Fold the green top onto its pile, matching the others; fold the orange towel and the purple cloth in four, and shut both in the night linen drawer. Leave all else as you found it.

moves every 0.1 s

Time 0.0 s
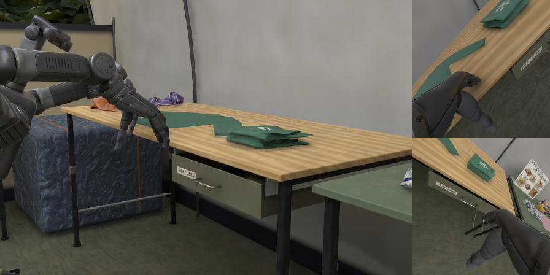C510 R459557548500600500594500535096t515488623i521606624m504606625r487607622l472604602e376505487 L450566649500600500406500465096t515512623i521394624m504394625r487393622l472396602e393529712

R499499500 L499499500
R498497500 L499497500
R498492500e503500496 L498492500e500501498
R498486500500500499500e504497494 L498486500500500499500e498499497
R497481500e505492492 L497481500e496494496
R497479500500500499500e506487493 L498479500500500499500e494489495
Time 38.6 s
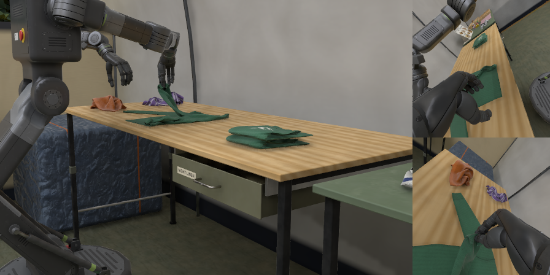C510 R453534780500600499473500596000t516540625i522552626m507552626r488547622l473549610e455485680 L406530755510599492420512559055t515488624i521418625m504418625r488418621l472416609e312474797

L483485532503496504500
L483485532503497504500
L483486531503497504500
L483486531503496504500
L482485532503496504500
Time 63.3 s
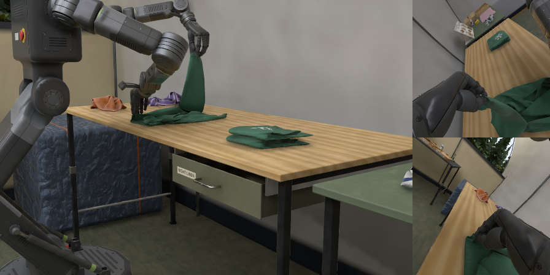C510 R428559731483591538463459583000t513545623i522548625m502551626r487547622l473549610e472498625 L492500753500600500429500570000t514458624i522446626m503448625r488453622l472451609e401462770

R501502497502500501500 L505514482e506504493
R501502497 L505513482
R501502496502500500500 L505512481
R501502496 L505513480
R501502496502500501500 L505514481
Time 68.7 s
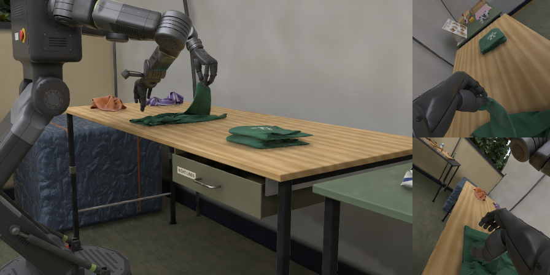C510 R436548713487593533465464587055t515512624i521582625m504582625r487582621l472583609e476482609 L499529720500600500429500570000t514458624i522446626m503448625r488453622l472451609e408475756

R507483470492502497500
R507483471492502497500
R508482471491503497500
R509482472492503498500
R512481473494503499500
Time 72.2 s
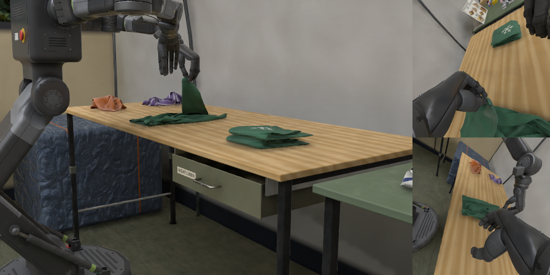C510 R464515664500600500485500599056t515512624i521582625m504582625r487582621l472585609e453462566 L483524719500600500408500540000t514458624i522446626m503448625r488453622l472451609e397465774

L481510506500491500500
L481511505500491500500
L481511505500491501500
L481511506500490501500
L481511505500491500500
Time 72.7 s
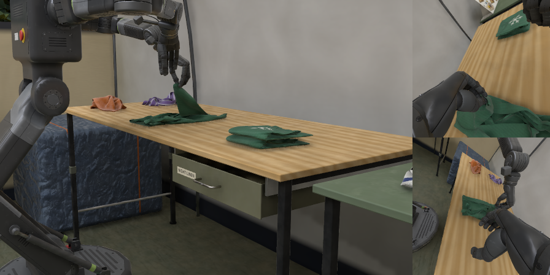C510 R464515664500600500485500599056t515512624i521582625m504582625r487582621l472585609e453463566 L473530722500600500403500524000t514458624i522446626m503448625r488453622l472451609e391466779

L481512505500491500500e492504507
L481511505500491500500
L482510506500491500500
L481512506500491500500
L482512506500491500500
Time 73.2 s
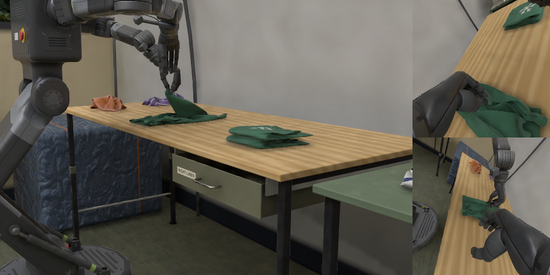C510 R464515664500600500485500599056t515512624i521582625m504582625r487582621l472585609e453462566 L464537724500600500400500508000t514458624i522446626m503448625r488453622l472451609e387470783

L483514504500491500500
L485515504500492500500
L486517504500493501500
L487517504500493500500t508458474
L487517503500493500500e497511500
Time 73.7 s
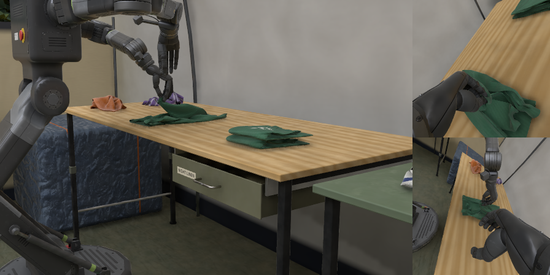C510 R464515664500600500485500599056t515512624i521582625m504582625r487582621l472585609e453462566 L457545726500600500400500493000t514458624i522446626m503448625r488453622l472451609e383477785

L487517503500493500500
L487517504500492500500
L487518504500493500500
L487517504500493500500
L487516504500493500500
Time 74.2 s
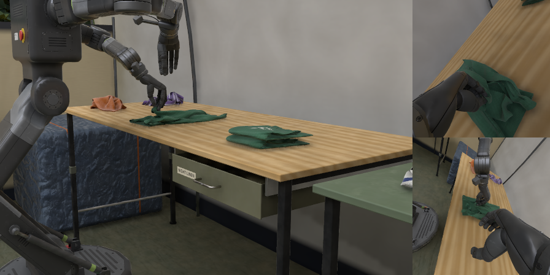C510 R464515664500600500485500599056t515512624i521582625m504582625r487582621l472585609e453462566 L450554728500600500402500480000t514458624i522446626m503448625r488453622l472451609e380484785

L491510502
hold
hold
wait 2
L500500501
hold
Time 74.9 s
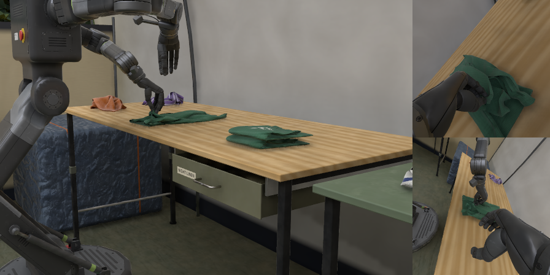C510 R464515664500600500485500599056t515512624i521582625m504582625r487582621l472585609e453462566 L448557728500600500403500477000t514458624i522446626m503448625r488453622l472451609e379486785

hold
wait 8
L497504501500499500500i497525487
L495508500t505472485i498515493m501504497r499494501l498494501
L495507500t503500498i499494499m501490500r499486501l498485501
Lt501522501i499479501m501484500r499478500l499478501
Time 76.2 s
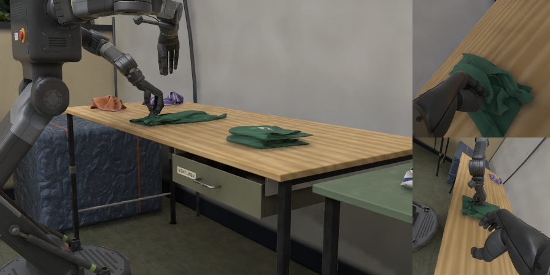C510 R464515664500600500485500599056t515512624i521582625m504582625r487582621l472585609e453462566 L447560728500600500403500476000t514457623i523445626m503444625r487446622l471445610e379488785

Lt501526501i499481499m501484500r500483500l501480499
Lt500522501i499485499m500486500r501491499
L499500501t500508500i499495499m500493500r501493499l502494499
Lt500501500i500499500
Lr500496500
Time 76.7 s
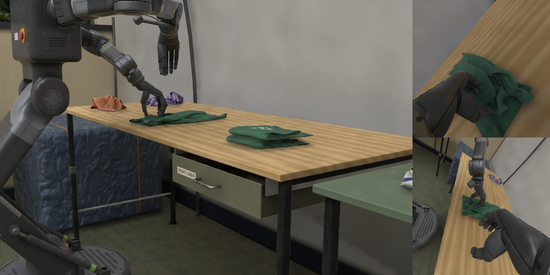C510 R464515664500600500485500599056t515512624i521582625m504582625r487582621l472585609e453462566 L447560728500600500403500476041t515482624i521425625m504426625r488426621l473424609e379488785

L499498500l500499500
L499491500e502493501
L500483500e503488502
L500479501e502487503
L499479501e501488503
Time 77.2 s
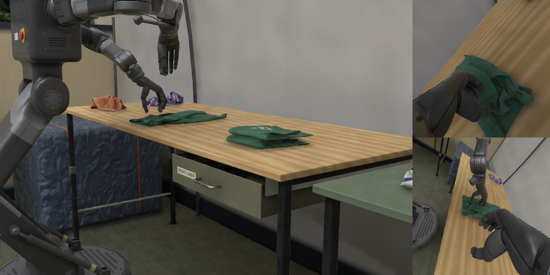C510 R464515664500600500485500599056t515512624i521582625m504582625r487582621l472585609e453463566 L447555728500600500403500476040t515481624i521425625m504426625r487425621l473423609e379484786

L499479501e501488503
L499480500e501489502
L499487500
hold
hold
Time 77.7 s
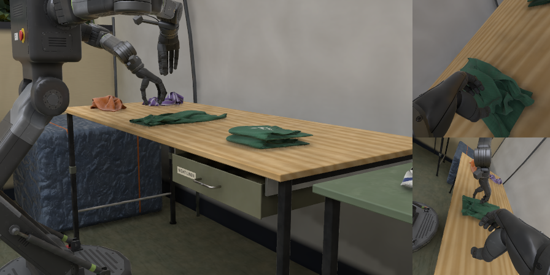C510 R464515664500600500485500599056t515512624i521582625m504582625r487582621l472585609e453463566 L447547728500600500403500476040t515481624i521425625m504426625r487425621l473423609e379480787

hold
R506499514500503500500 L505493509500501500500t500506500i500495500m500494500r500494500l500494500
R513499528500506500500e523489524 L511486517500502499500t500507500i500493500m500492500r500493500l500493500e496494503
R517499537499508500500 L515483523500503499500m500494500r500494500e493484507
R518498537499508499500 L514484523500503500500e494482507
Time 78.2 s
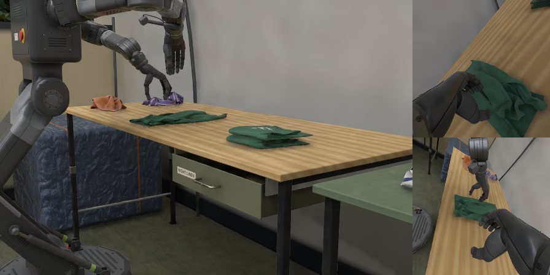C510 R470515675499600500494500600056t515512624i521582625m504582625r487582621l472585609e461459574 L452542735500600500402500479054t515487624i521419625m504418625r487418621l473416609e377477789

R517499536500508499500 L514483522500503500500e495483505
R517500533501508500500 L513484520500503500500e494488505
R517499534501508500500 L514482520500503500500e494486505
R516499534500508499500 L513483521500503500500e495488504
R516498535500508499500 L513483521500503499500e496487503
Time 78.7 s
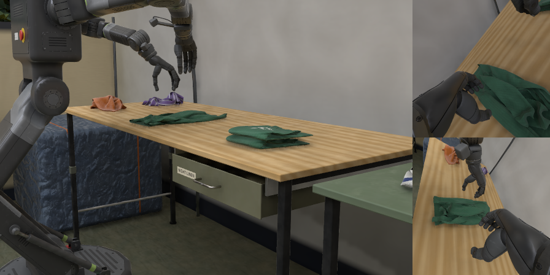C510 R479515693500600499508501600056t515512624i521582625m504582625r487582621l472585609e471454591 L459534746500600500401500484054t515488624i521418625m504418625r487418621l473416609e375469791

R516498535500508499500e514499534 L513483522500503499500
R516498534500508499500e512501533 L513483521500503500500
R516499534500508500500e510497533 L513483521500503500500
R516499534501508500500 L513483520500503500500
R516498534501508499500 L513483520500503500500
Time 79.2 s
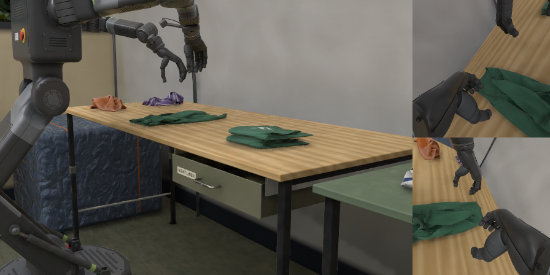C510 R488515711499600500522501598056t515512624i521582625m504582625r487582621l472585609e477452609 L467526757500600500401500490054t515488624i521418625m504418625r487418621l473416609e374464792

R516499535500508499500 L513483520500503500500
R517499534500508499500 L513483520500503499500
R517499534500508499500 L514483521500503499500
R516499533500508499500e500498536 L513484520500503500500
R516498534500508499500e499500537 L513483520500503500500
